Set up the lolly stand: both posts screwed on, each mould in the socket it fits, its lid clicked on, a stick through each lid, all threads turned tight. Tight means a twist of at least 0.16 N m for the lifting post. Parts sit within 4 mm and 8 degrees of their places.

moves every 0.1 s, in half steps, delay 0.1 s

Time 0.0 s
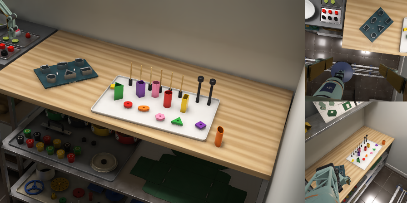C535 R347707647500600500592500460176e279547587

hold
R498504513
R497510534
R495518562
R494524583
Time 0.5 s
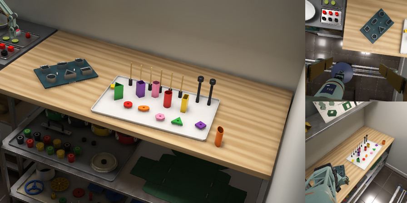C535 R347708652500600500592500460176e280548589

R492528596
R493528603
R492528605
R492530605
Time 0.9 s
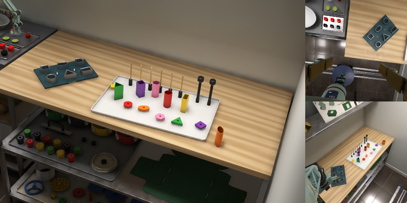C535 R345714673500600498592499460176e285554603

R493530603
R492528600
R493524590
R493520574
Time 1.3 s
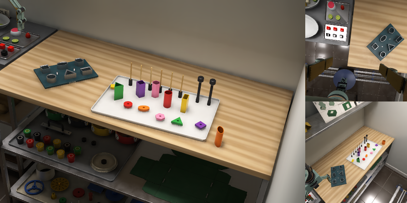C535 R343720695500600498592499460176e289562620

R497514552
R498510532
R499504515
R500502504
